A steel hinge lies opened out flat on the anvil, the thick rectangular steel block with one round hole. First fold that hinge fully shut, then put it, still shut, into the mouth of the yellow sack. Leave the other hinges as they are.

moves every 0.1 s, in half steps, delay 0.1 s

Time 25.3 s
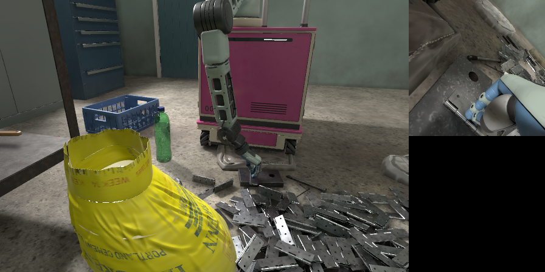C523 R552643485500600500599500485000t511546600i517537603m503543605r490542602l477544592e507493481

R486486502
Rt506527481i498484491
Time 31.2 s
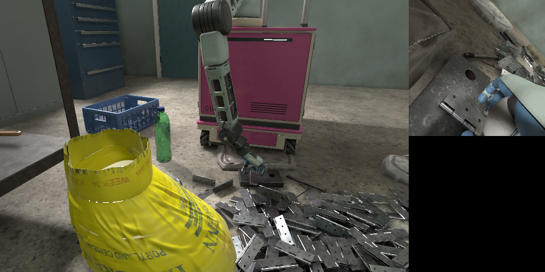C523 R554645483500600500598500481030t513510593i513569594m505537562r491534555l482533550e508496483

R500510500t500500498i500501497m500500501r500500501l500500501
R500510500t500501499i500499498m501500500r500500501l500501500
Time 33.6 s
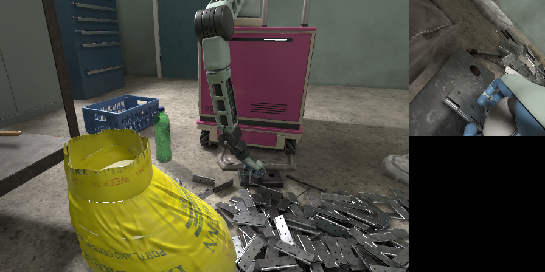C523 R554649483500600500598500481019t513517590i514560591m505537557r492534551l482533547e509500484

R498486500
R500480500
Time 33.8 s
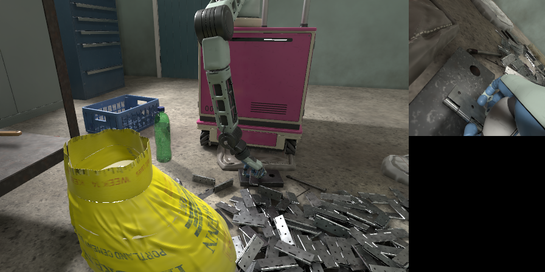C523 R554649483500600500598500481019t514518591i514560591m505537557r492535551l482534546e509499483

R500476500t501505499i501494499r500500499l500500499
R500470500t501506498i501493498m500501498r500501498
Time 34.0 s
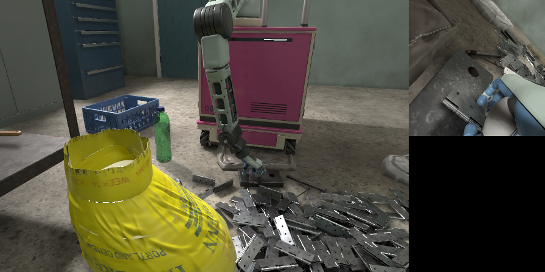C523 R554647483500600500598500481019t514517591i514560591m505537557r492535550l482534546e508498483

R500462498500502500500
R496452497500506500500t500508498i501491497m500500498r500501498l500501498
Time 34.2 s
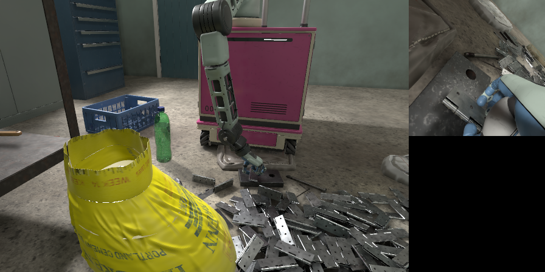C523 R554643483500600500598500481019t514518591i514560592m505537556r492535549l482534545e506493482

R489442493500512500500m500500498
R476430483500520500500
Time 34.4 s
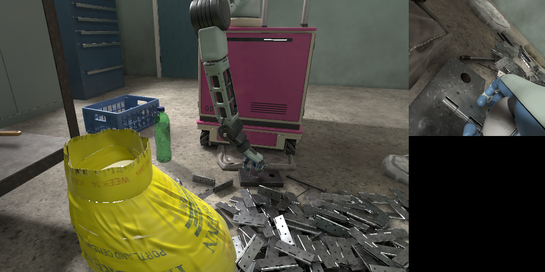C523 R553638482500600500597500477019t514518591i514560592m505537554r492536548l482534544e503488481

R465420474500524502500
R453420465498524502500
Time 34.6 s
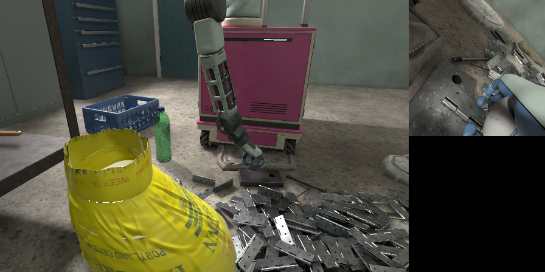C523 R550630480500600500595500469019t514517591i514560592m505537553r492536548l482535543e498479480

R449424460498524502500
R442430459500524500500
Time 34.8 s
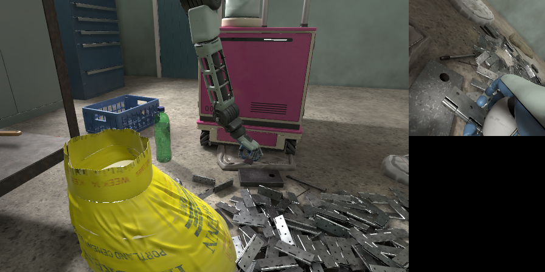C523 R545621476499600499592501461019t514517591i514560592m505537553r492536548l482535543e494471480

R438430455500524500500
R434432452500524502500
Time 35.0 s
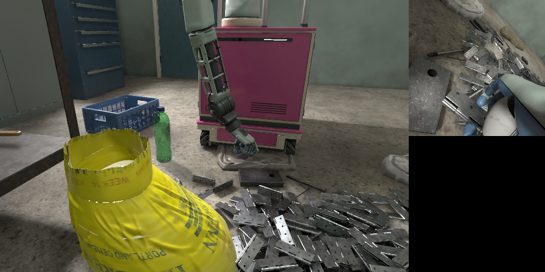C523 R538614471499600499588501452019t514517591i514560592m505537553r492536548l482535543e489463481

R433434450498524502500
R433434450498526502500
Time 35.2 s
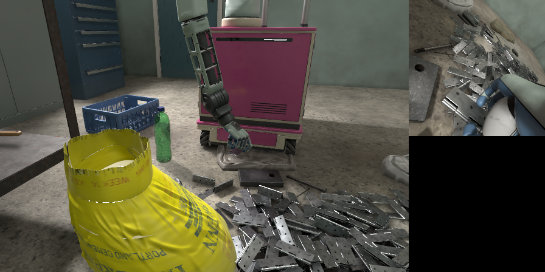C523 R531607466498600500583502445019t514517591i514560592m505537553r492536548l482535543e485456483

R431434450498526502500
R431436450498524502500
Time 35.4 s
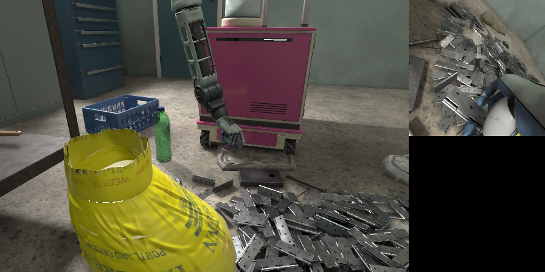C523 R524600460497600499577502437019t514517591i514560592m505537553r492536548l482535543e481449485

R431436450500524500500
R433436450500524500500
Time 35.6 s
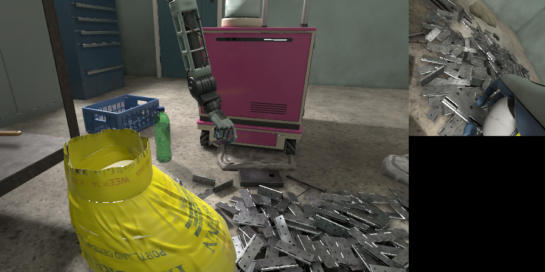C523 R516593455496600499571502430019t514517591i514560592m505537553r492536548l482535543e477443488

R433436450498524502500
R433434450498524502500
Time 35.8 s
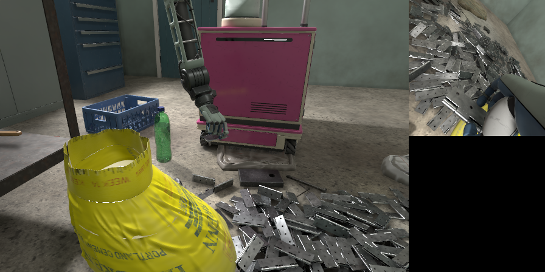C523 R508586449496600500564502424019t514517591i514560592m505537553r492536548l482535543e474437491

R433434450498524502500
R433436450498524502500
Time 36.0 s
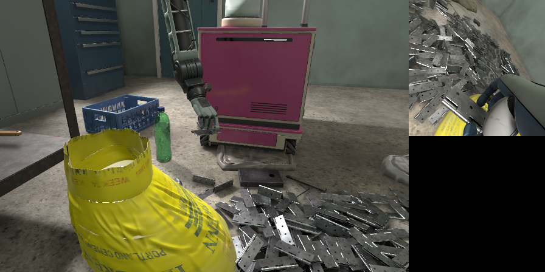C523 R501579443496600499557502418019t514517591i514560592m505537553r492536548l482535543e472431494

R433436450498524502500
R433440450498524502500
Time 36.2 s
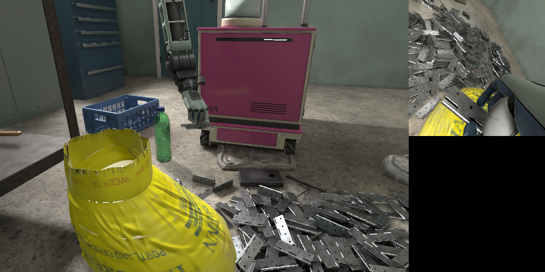C523 R493573438495600499549502413019t514517591i514560592m505537553r492536548l482535543e470427496

R429444448498526502500
R429454446498524502500
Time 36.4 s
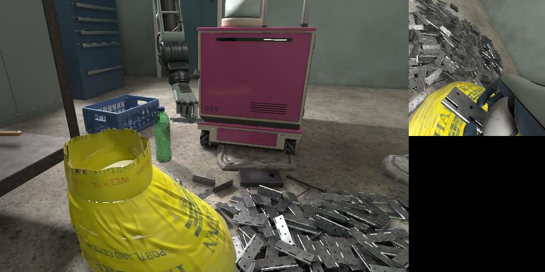C523 R486567432494600500541502409019t514517591i514560592m505537553r492536548l482535543e469424498

R427458445498524502500
R425468445500526502500
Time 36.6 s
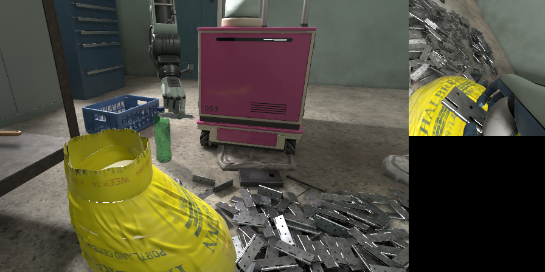C523 R480563428494600500534502406019t514517591i514560592m505537553r492536548l482535543e468423500

R422476443498526502500
R420486441498524502500
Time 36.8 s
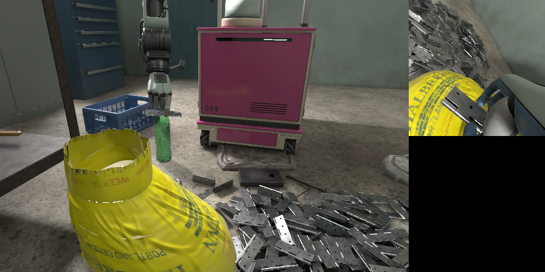C523 R469559420493600501523502403019t514517591i514560592m505537553r492536548l482535543e465425502

R422492439498524502500
R418498440498526502500
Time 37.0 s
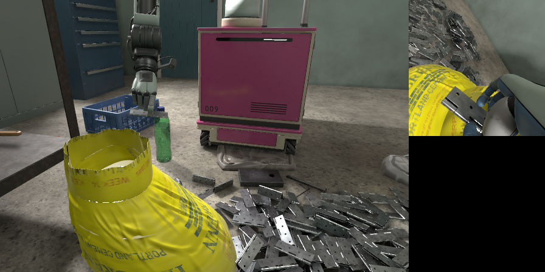C523 R460558413493600501514502401019t514517591i514560592m505537553r492536548l482535543e463430502

R420500441498526502500
R431500450498520502500
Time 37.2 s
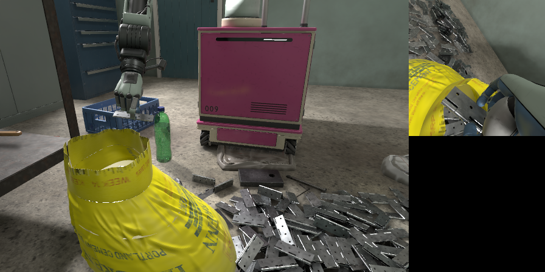C523 R451559407493600501504502400019t514517591i514560592m505537553r492536548l482535543e462436502

R451498462498514502500t499507498i502491496r499501499
R475498481498508502500
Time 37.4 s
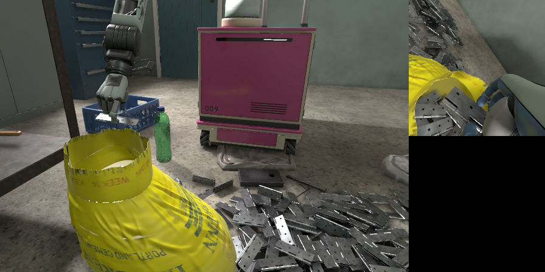C523 R444559402492600502497502400019t514517591i514560592m505537553r492536548l482535543e462441501

R495496495
R500496500
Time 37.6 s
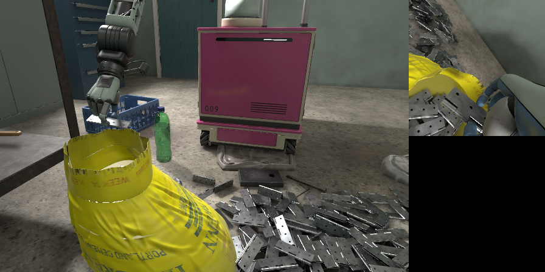C523 R443559400492600502494501400019t514517591i514560592m505537553r491537547l482535543e462441501

R500496500
R500500500
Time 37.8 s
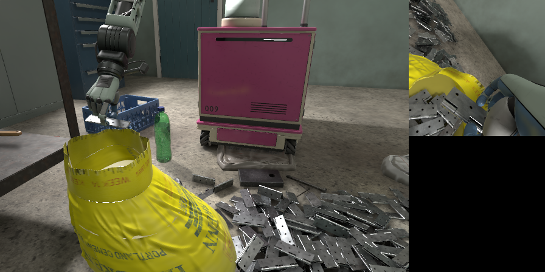C523 R442559400492600501494501400019t514518591i514560592m505537553r491537547l482535543e462441501

R502520500500502500500
R504544501
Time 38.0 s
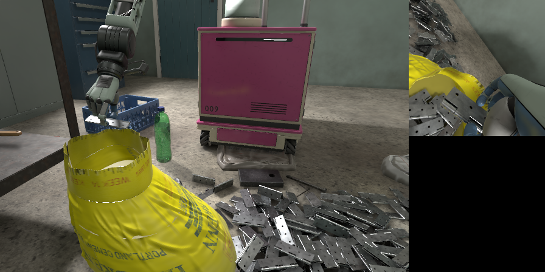C523 R442560400492600501494501400019t514518591i514560592m505537553r491537547l482535543e463443500

R506570501500502500500
R504588500500504500500
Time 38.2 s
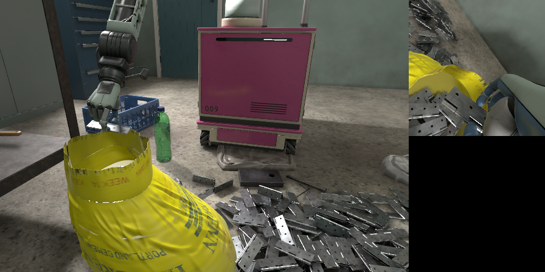C523 R442566400492600502493501400019t514517591i514560592m505537553r491537547l482535543e464450499

R504598500
R502596500
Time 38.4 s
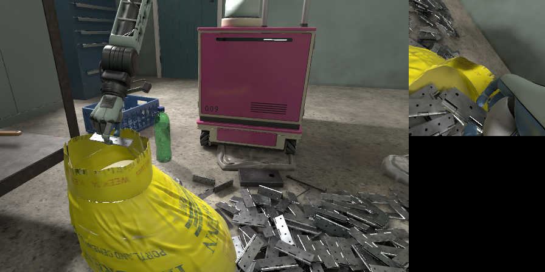C523 R443574400492600502492501400019t514517591i514560592m505537553r491537547l482535543e465455498

R502598500498500500500
R502592502
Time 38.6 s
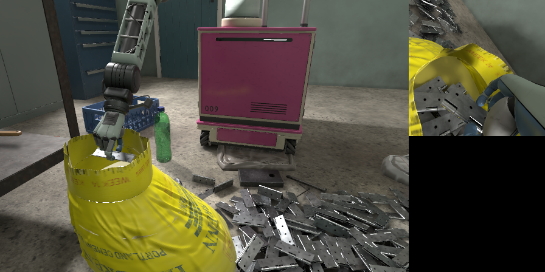C523 R443588399492600502492501400019t514517591i514560592m505537553r491537547l482535543e467473499

R500566502
R500534500
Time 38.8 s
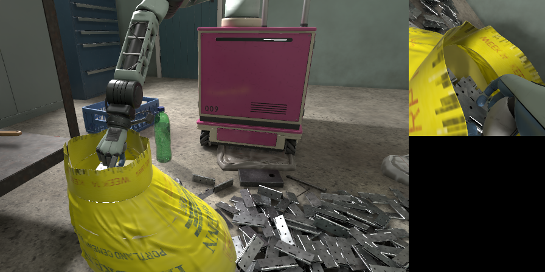C523 R443596400493600502492501400019t514517591i514560592m505537553r491537547l482535543e468479500

R500516500
R500510500
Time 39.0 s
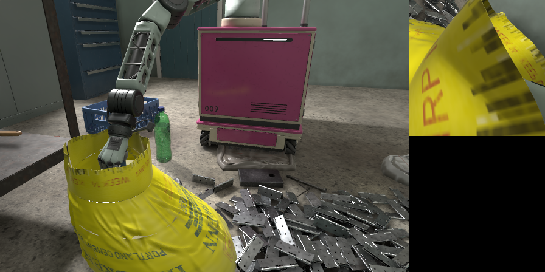C523 R443601400492600502492501400019t514517591i514560592m505537553r491537547l482535543e470487501

hold
R500500502
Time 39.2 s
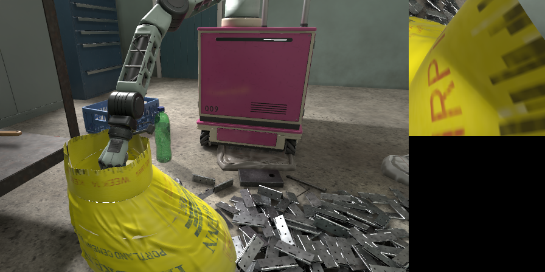C523 R443602400492600501492501400019t513517591i515560592m505537553r491537547l482535543e470488501

hold
hold
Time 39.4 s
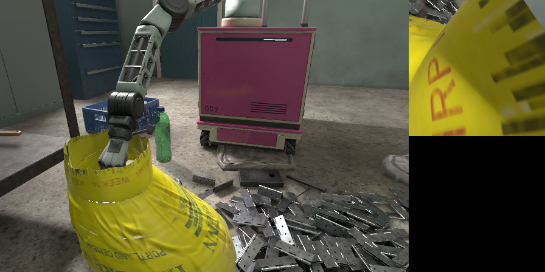C523 R443602400492600501492501400019t513517591i515560592m505537553r491537547l482535543e470487501

Rt500504499i500495498
Rt501500500i500499500
Rt500498500i500502500
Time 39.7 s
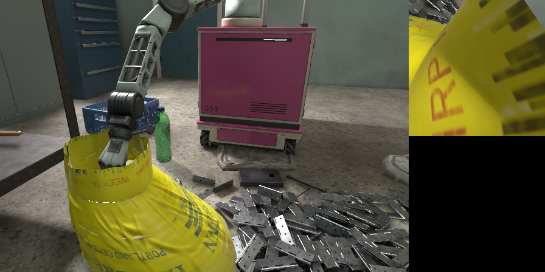C523 R443602400492600501492501400019t513517591i514560592m505537553r491537547l482535543e470487501

Rt500497500i500503500
Rt499495500i500505500
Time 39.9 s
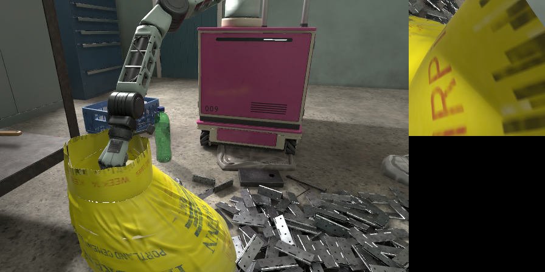C523 R443602400492600501492501400021t513516591i514562592m505537553r491537547l482535543e470488501

Rt497494501i499508500m500500502r500500501l500500501
Rt499496500m500500505r500498505l500499503
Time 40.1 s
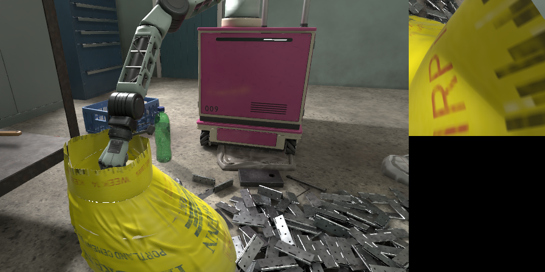C523 R443602400492600501492501400026t512512591i514565592m505537554r491537547l482535543e470488502

Ri498506500r500499503
Ri498503499m500500505r500498505l501499504
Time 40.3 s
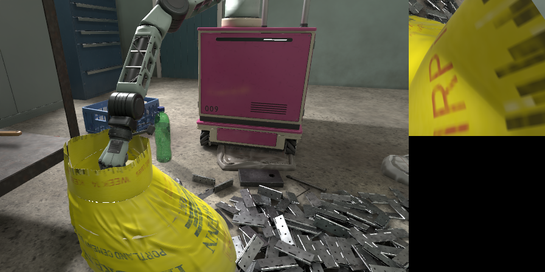C523 R443603400492600501492501400030t512511591i513569592m505537557r491535550l481534546e470488502

Rt501500500m500500504r500499504l501499503
R502484500i500499500m500499504l501499503
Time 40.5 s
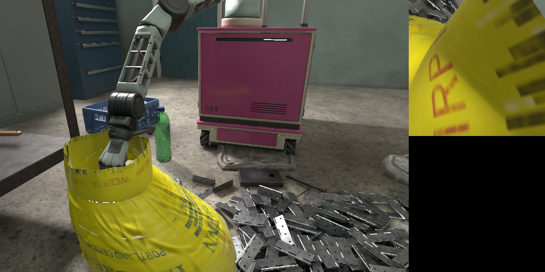C523 R443603400492600501492501400031t512511591i513571591m505537559r491534552l482534547e470488502

R502460498i500498500
R500432498r500500501l500500501
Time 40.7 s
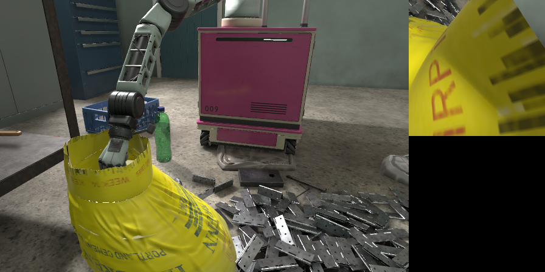C523 R443599399492600501492500400030t513510591i513570591m505536562r491534554l482533549e469483500

R500412500r500500501l500500501
R500398502i500499500
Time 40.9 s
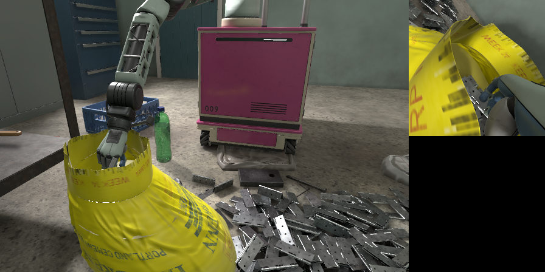C523 R443590399492600501492500400030t513510591i513569591m505536562r491534555l482533550e467471499

R502394504
R507398511
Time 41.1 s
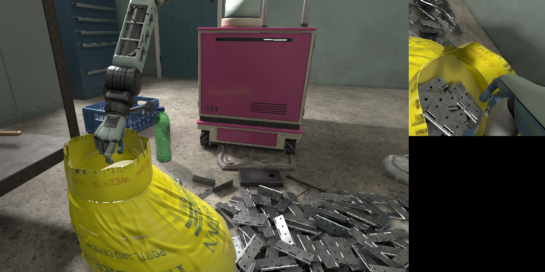C523 R443579400492600501492500400029t513510591i513568591m505536562r491534555l482533550e466458497

R515400522
R518414528
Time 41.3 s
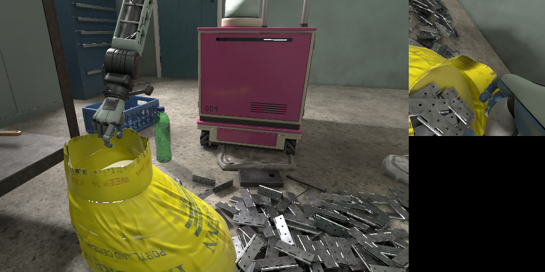C523 R445569402492600501492500400029t513510591i513568591m505536562r491534555l482533550e467445496

R515430526
R511458521
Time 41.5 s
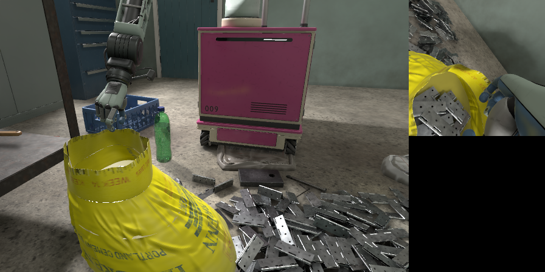C523 R446561405492600501492501400029t513510591i513568591m505536562r491534555l482533550e468435496

R505478509
hold
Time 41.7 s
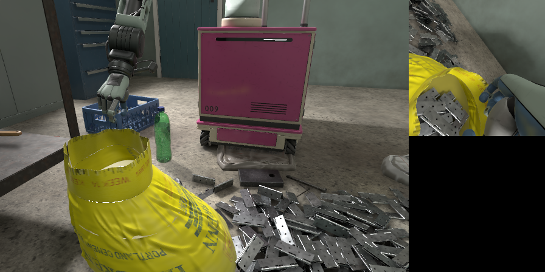C523 R447559406492600501492501400029t513510591i513568591m505536562r491534555l482533550e468431497

hold
hold
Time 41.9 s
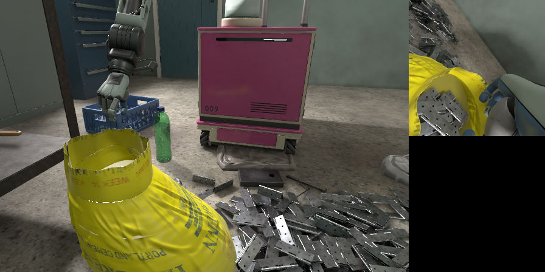C523 R447559406492600501492501400029t513510591i513568591m505536562r491534555l482533550e468432497

hold
R502496500
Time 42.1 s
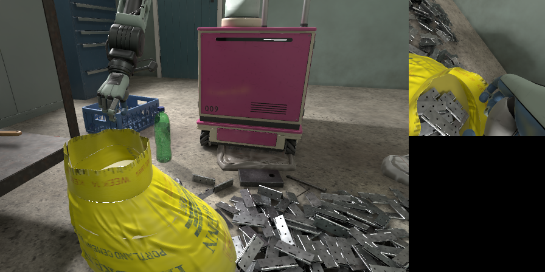C523 R447559406492600502492501400029t513510591i513568591m505536562r491534555l482533550e468432497

hold
hold
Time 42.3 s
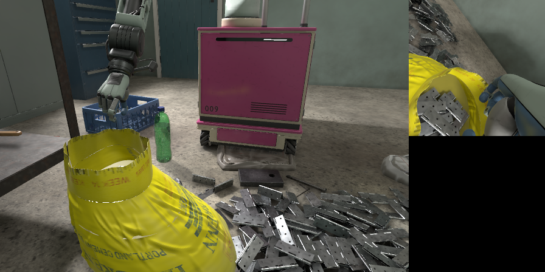C523 R447559406492600501492501400029t513510591i513568591m505536562r491534555l482533550e468432497

hold
hold
